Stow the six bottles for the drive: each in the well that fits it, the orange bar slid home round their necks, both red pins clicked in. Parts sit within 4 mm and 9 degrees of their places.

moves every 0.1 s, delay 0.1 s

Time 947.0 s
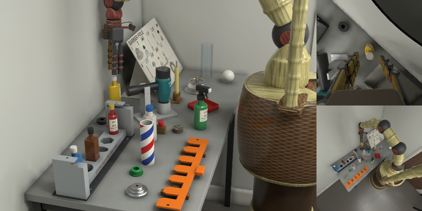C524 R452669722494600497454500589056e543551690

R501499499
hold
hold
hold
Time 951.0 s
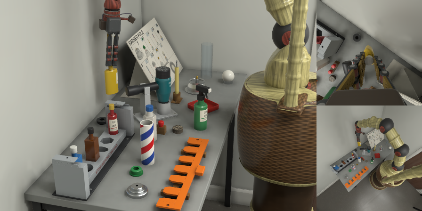C524 R450653702490599497468499595022e549541681

R499474449499516500500
R500476448499517500500
R499477447499518500500
R499478447499518500500
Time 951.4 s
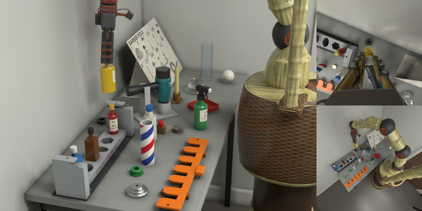C524 R449643682490599499490500599022e553536671

R499479446499519500500
R499480446499519500500
R499483445500519500500
R499486446500519500500
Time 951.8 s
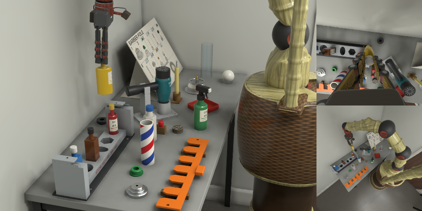C524 R448636660490599502516500599022e555533661

R499491447499518501500
R499495449499516501500
R500501453499514501500
R500507457499512500500
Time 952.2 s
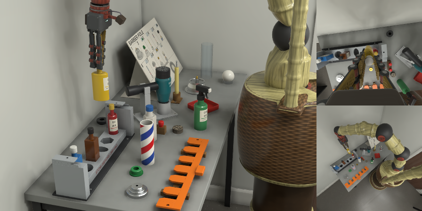C524 R447634638490599504539500592022e554534652

R500514462499510500500
R500521466499509500500
R501528472500507501500
R501533477500505501500
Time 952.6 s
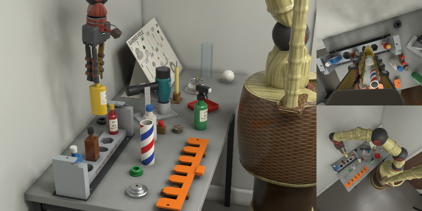C524 R446641623491599505552500585022e550538645

R502540483499503501500
R501544488499502500500
R502543494
R501536497
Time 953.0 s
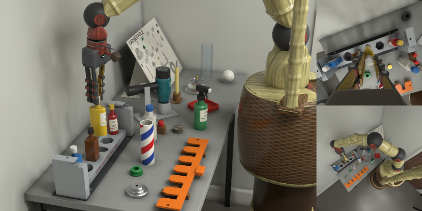C524 R446658616491599505556501583022e545544640

R502524500500500501500
R503514501
R502504501
R502500500
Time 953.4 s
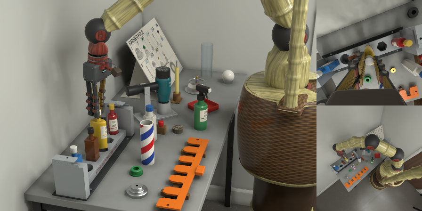C524 R446668616491599505556501583022e542549639

hold
hold
hold
R501498501
R501499502499499500500
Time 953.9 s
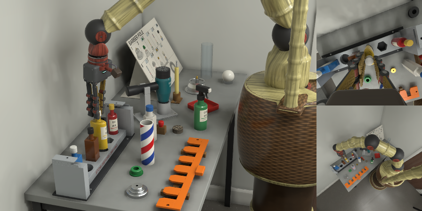C524 R446668616491599505556501583022e542549638

R501501502
R502503501
R502504500
R502504500
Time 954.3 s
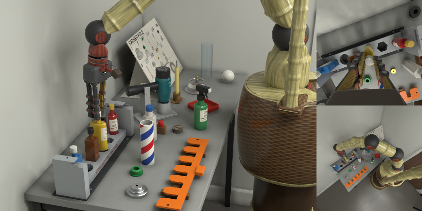C524 R446670616491599504555501583022e541550639

R501503500
R501503500
R502503501
R502504501
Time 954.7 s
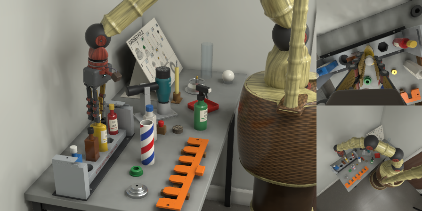C524 R446672616491599505555501584022e541551638

R502504501
R501504500
R501503500
R502504500
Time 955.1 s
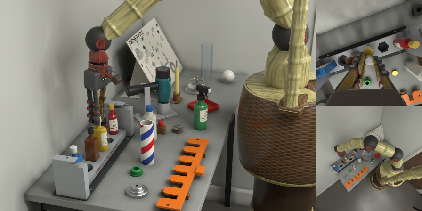C524 R446675616491599504555501584022e540552638

R502504500
R502504500
R501502501
hold
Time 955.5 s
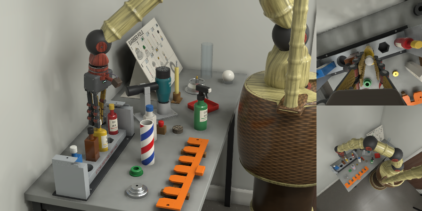C524 R446677616491599505555501584022e539553638

R502500501
R501498500
hold
hold
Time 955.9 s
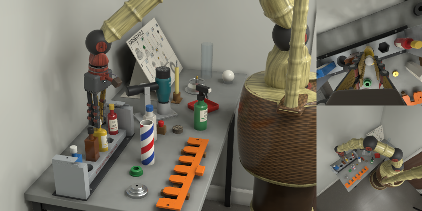C524 R446677616491599505555501584022e539554638

R502498501
hold
hold
R502498501500500500512
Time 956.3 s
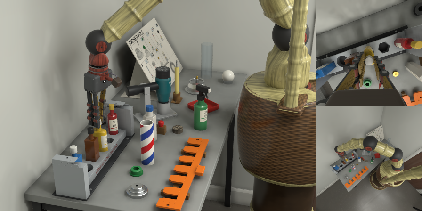C524 R446677616491599504555501584022e539553638

hold
hold
hold
hold
hold
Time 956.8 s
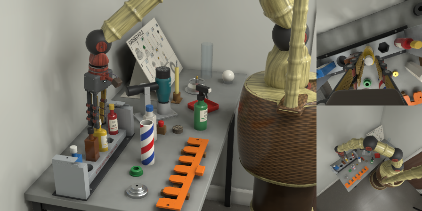C524 R446677616491599504555501584034e539553638

R502496500
R502490500
R502483501500500500525
R505477503
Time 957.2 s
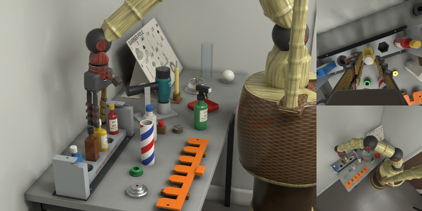C524 R446675616491599505555501584034e540553638

R512477508
R525479516500499499500
R537485524499499498500
R544490530498500497500
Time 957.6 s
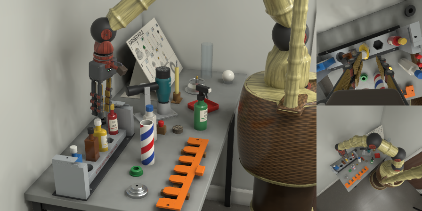C524 R452668620492600504554501584042e545546640

R547494532498500497500
R548498532499500496500
R547500531499499496500
R547500531499499496500
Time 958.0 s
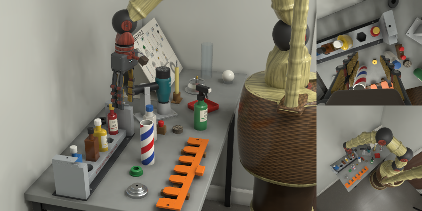C524 R470666633495600502554501584059e557537648

R545501529499499496500
R538501525499500497500
R529503520
R518504512500500498500
